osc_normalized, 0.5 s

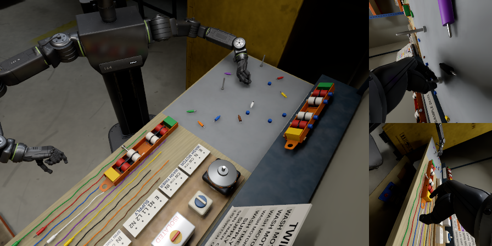R 513 -325 971, 41 25 -88, -27 95 14, 31, tips 13 10 105, 13 69 106, 5 37 62, -8 33 55, -18 32 50. L 285 615 889, 72 42 -55, -51 86 0, 1, tips 12 -32 104, 20 -47 106, 4 -44 105, -8 -34 52, -17 -33 47. Base. Camera 1046 -38 1748, -57 22 -79, 35 94 1

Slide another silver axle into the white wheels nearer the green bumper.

[0.000, 0.000, 0.000, 0.000, 0.000, 0.000, 0.24, 0.000, 0.000, 0.000, 0.000, 0.000, 0.000, 0.000, 0.000, 0.000, 0.000, 0.000, 0.000, 0.000, 0.000, 0.000, 0.233, -0.501, 0.171, -0.239, 0.411, 0.004, 1.00, 0.000, 0.000, 0.000, 0.000, 0.000, 0.000, 0.000, 0.000, 0.000, 0.000, 0.001, -0.008, -0.004, 0.000, -0.009, 0.000, 0.000, 0.000]
